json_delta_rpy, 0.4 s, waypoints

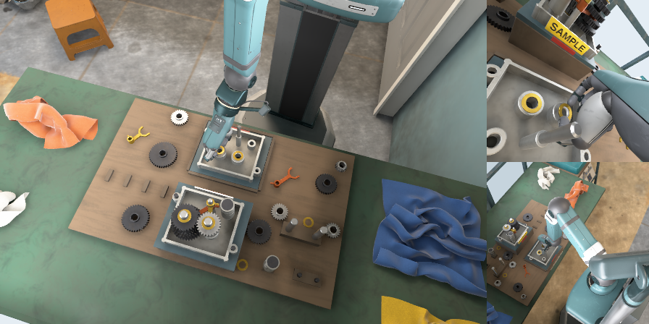R 523 -108 56, -1 0 -100, 97 -26 -1, 12, tips 17 27 107, 17 65 107, 7 44 65. Base. Camera 864 81 858, -38 -13 -92, -38 93 3

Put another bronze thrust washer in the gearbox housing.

{"arm": {"position": {"x": -0.3, "y": -0.2, "z": -5.6}, "rotation": {"roll": -0.1, "pitch": -0.1, "yaw": 0.0}, "grip": 0.00, "thumb": {"thumb_x": 0.2, "thumb_y": 3.2, "thumb_z": -1.4}, "index": {"index_x": 0.1, "index_y": -3.8, "index_z": -1.5}, "middle": {"middle_x": 0.0, "middle_y": 0.0, "middle_z": -0.1}}}
